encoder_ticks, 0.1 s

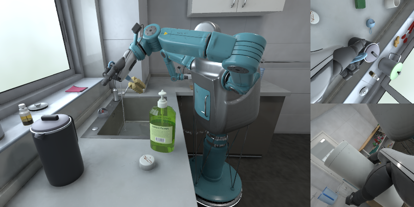R joints 138 56 120 105 141 -77 -112, -83 -527 358, -99 -15 5, -15 99 -3, 84, tips 15 -3 124, 21 96 125, 4 96 125. L joints 143 45 -112 92 74 -60 -147, 704 272 597, 98 -19 1, -7 -32 95, 0, tips 65 -96 79, 23 -44 60, 5 -43 55. Torso joints 200. Base. Camera 624 828 695, -19 -90 -39, -98 22 -1
3613,2689,3414,3240,3653,1171,769,84,15,-3,124,21,96,125,4,96,125,3672,2558,778,3097,2889,1366,376,0,65,-96,79,23,-44,60,5,-43,55,200,0,0,2048

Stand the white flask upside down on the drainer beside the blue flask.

3613,2688,3416,3239,3653,1169,770,84,15,-3,124,21,97,126,4,97,125,3672,2557,779,3095,2892,1365,374,0,64,-96,79,24,-47,55,6,-48,51,200,0,0,2048
